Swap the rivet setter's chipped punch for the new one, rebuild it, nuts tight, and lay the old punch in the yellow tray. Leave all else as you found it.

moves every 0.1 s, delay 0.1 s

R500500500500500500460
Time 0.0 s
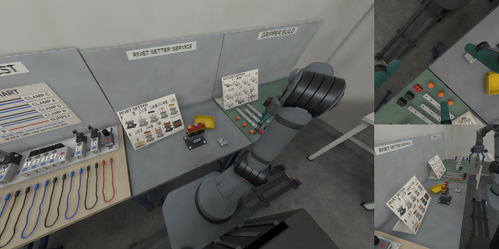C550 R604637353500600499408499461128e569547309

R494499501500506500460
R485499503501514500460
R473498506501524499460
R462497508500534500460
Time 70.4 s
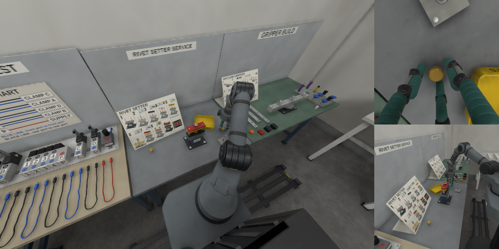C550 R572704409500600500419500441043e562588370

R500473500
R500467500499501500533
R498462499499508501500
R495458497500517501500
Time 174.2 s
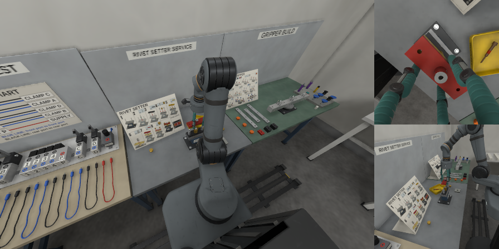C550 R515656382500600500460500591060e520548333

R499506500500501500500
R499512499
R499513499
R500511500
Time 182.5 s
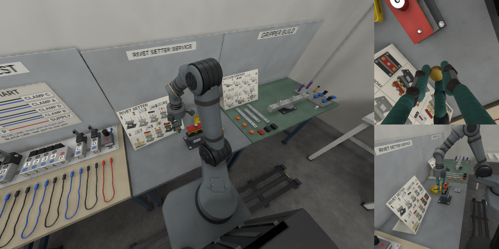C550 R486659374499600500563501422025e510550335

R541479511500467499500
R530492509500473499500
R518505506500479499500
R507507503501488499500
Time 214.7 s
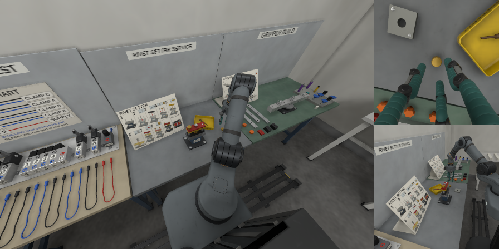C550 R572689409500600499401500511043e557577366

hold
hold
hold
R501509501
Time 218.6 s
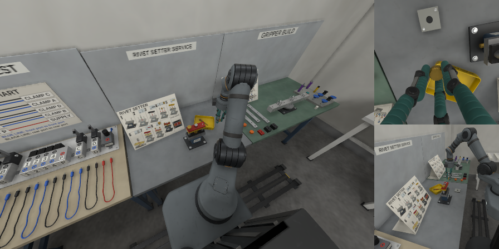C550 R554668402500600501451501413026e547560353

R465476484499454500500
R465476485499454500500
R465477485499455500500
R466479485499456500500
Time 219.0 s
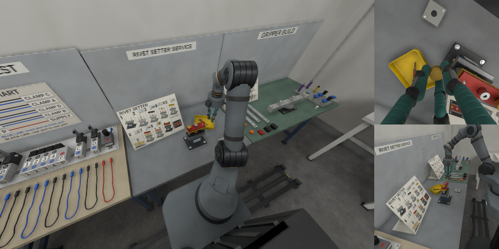C550 R539658395500600501519501402026e540554343

R468482485499457500500
R478494490499465500500
R488506495499475501500
R496508499500487501500
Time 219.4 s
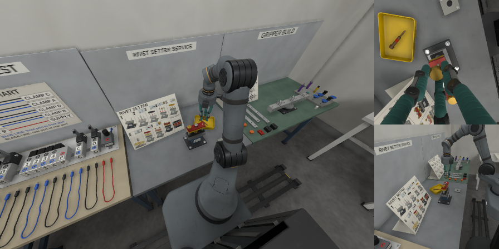C550 R527651389501600500573500431026e536550337

hold
R500500499500500500500
hold
R499501501
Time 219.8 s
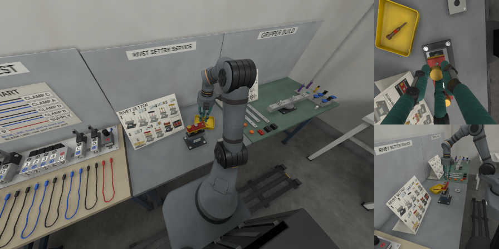C550 R525653389500600500580500440026e535551337

R500507500
R500512500
R500514500
R500512500
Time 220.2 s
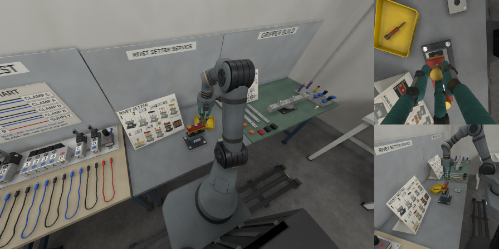C550 R525656389500600500580500440026e535552339

R500509500
R500507500
hold
hold
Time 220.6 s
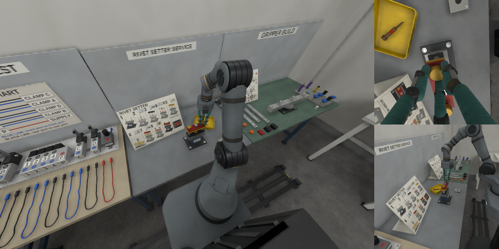C550 R525660389500600500580500440026e535553341

R500502500500525500500
R500502500500549500500
R500502500500558500500
R500502500500559501500
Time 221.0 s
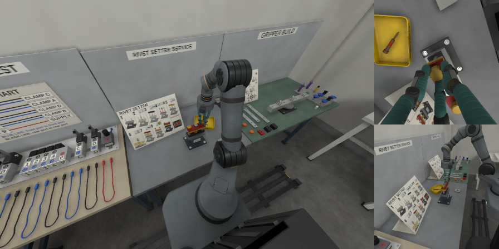C550 R525660389500600500553500415026e534552341

R500502500500559501500
R500502500500559501500
R500502500500559501500
R500502500500559501500
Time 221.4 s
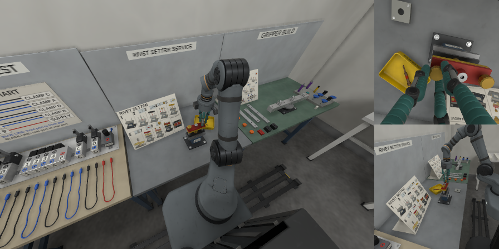C550 R525660389500600500468500405026e532552341

R500502500500559501500
R500502500500560501500
R500502500500560501500
R500502500500559501500
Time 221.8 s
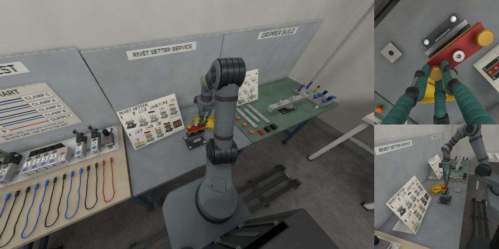C550 R525660389500600500406500466026e529551341

R500502500500559501500
R500502500500559501500
R500502500500559501500e497500501
R500502500500559501500
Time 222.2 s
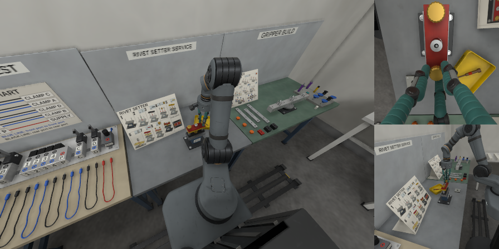C550 R525660389500600500414500551026e526551341

R500502500500560501500
R500502500500559500500
R500502500500559500500
R500502500500560500500
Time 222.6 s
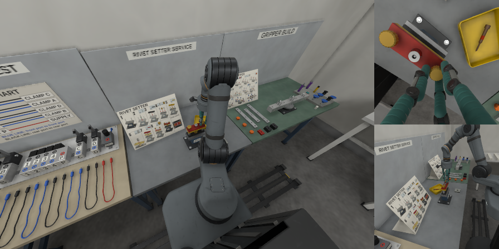C550 R525660389500600500486500599026e524551342

R500502500500559500500
R500502500500559500500
R500502500500559501500
R500502500500555501510
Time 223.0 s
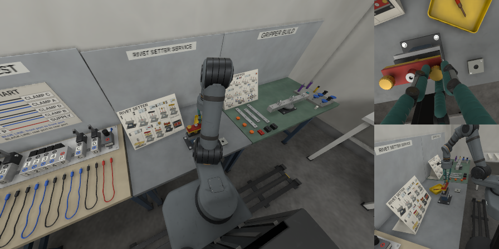C550 R525660389500600500568500573026e520551341

R500502500500535500509
R500501500500513500500
hold
R500499500500495500500
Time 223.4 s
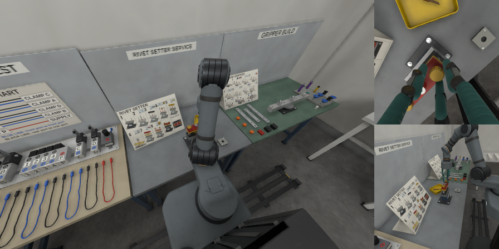C550 R525661388500600500596500528035e519552341

R500500500500475500500
R500500500500453500500
R500500500500443500500e510498500
R500500500500442500500
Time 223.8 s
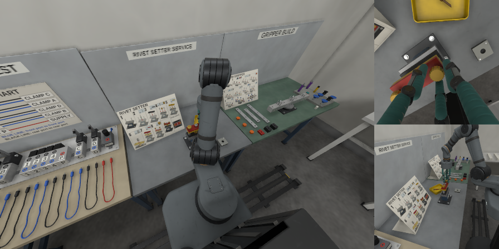C550 R525661388500600500579500561035e520551341

R501500500500442500500
R500500500500441500500
R500500500500441500500
R500500500500442500500
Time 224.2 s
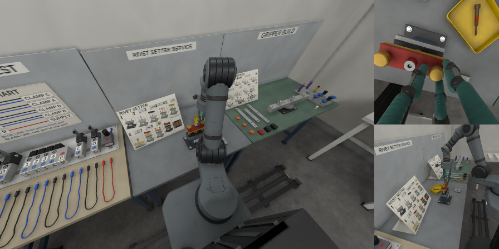C550 R525661389500600500502500600035e523551341

R500500500500442500500
R500500500500442500500
R500500500500442500500
R500500500500442500500
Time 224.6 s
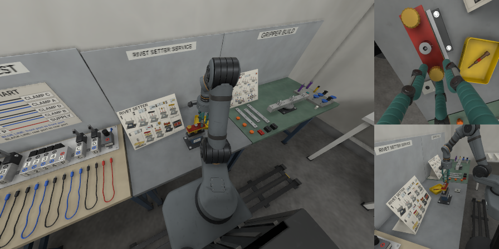C550 R525661388501600500424500565035e526551341

R500500501500442500500
R500500501499442500500
R500500500499441500500
R500500500500441500500
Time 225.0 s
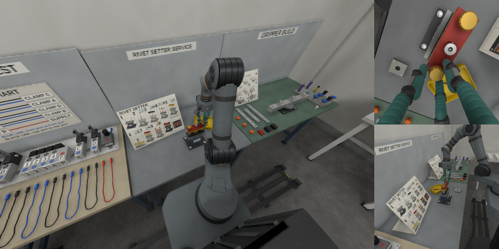C550 R525660389501600500402501481035e529551341

R500500500500442500500
R500500500500442500500
R500500500500442500500
R500500500500442500500
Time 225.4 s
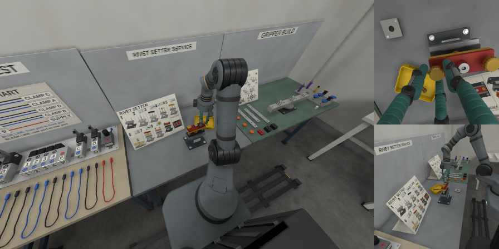C550 R525660389500600500454500411035e531552341

R500500500500442500500
R500500500500442500500
R500500500500442499500
R500500500500446499482
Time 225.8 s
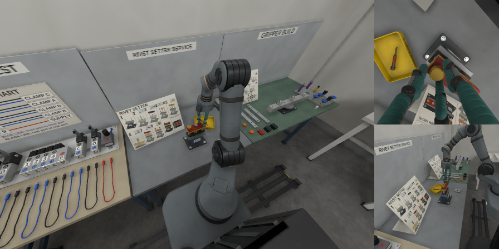C550 R525660389500600500539500408035e534552341

R500500500500466500500
R500500500500488500500
hold
hold
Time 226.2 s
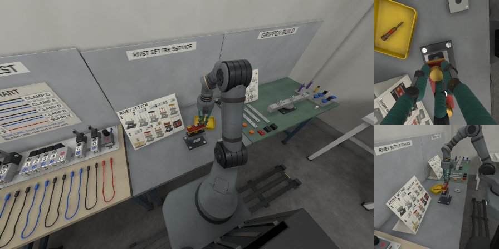C550 R525660389500600500580500440027e534553341

hold
R500499500500505500500
R500499500500525501500
R500499500500547501500
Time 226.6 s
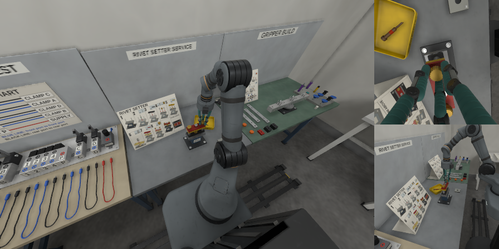C550 R525660388500600500579500438026e534553341

R500500500500556500500
R500500500500558500500
R500500500500559501500
R500500500500558501500
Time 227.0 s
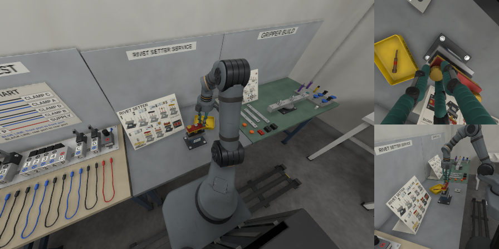C550 R525661389500600500512500401026e533552341

R500500500500558501500
R500500500500559501500e499500500
R500500500500558501500
R500500500500558501500
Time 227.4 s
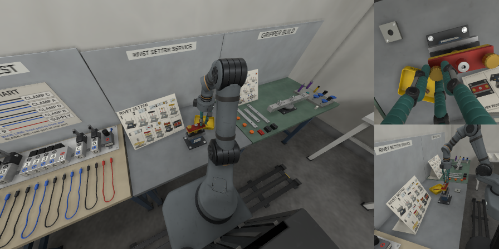C550 R526660388500600500430500429026e531551341

R500500500500559501500
R500500500500559501500
R500500500500559501500
R500500500500558501500
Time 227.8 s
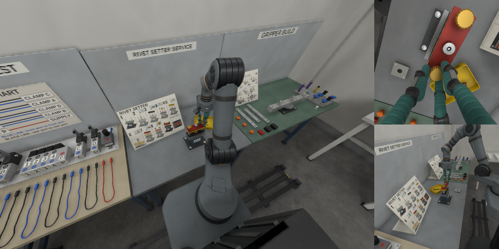C550 R525660388500600500401500510026e529551341

R500500500500558500500
R500500500500559500500
R500500500501559501500
R500500500500558500500
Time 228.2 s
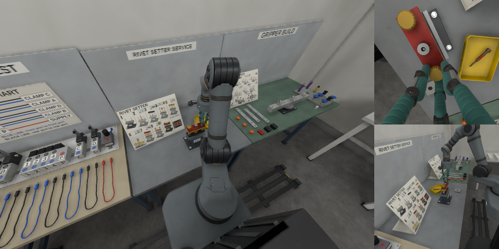C550 R525661389500600500436500577026e525551342

R500500500500558500500
R500500500500558500500
R500500500500558500500
R500500500500559500500
